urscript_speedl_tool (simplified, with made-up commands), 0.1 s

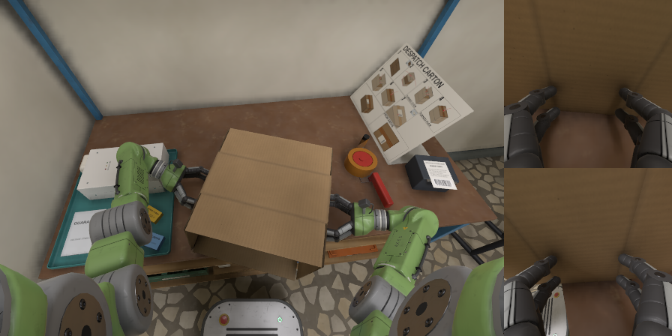R 211 679 290, -92 32 20, 24 8 97, 90, tips 18 -53 147, 18 53 146, -18 53 147, -18 -53 147. L -159 696 385, 85 47 -25, -24 -8 -97, 92, tips 18 53 146, 18 -54 146, -18 -52 147, -18 52 147. Base. Head 0 55. Camera 757, 0 82 57, 100 0 0

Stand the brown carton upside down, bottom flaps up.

right: speedl(in_tool([0.011, 0.061, 0.003, 0.14, -0.02, -0.03]), a=5)
right: rq_move(74)
right: set_thumb([0.000, 0.000, 0.000])
right: set_index([0.000, 0.000, 0.000])
right: set_middle([0.000, 0.000, 0.000])
right: set_ring([0.000, 0.000, 0.000])
left: speedl(in_tool([0.001, -0.027, 0.000, 0.12, 0.01, -0.03]), a=5)
left: rq_move(74)
left: set_thumb([0.000, 0.000, 0.000])
left: set_index([0.000, 0.000, 0.000])
left: set_middle([0.000, 0.000, 0.000])
left: set_ring([0.000, 0.000, 0.000])
set_base([0.000, 0.000, 0.00])
set_head([0.00, 0.00])
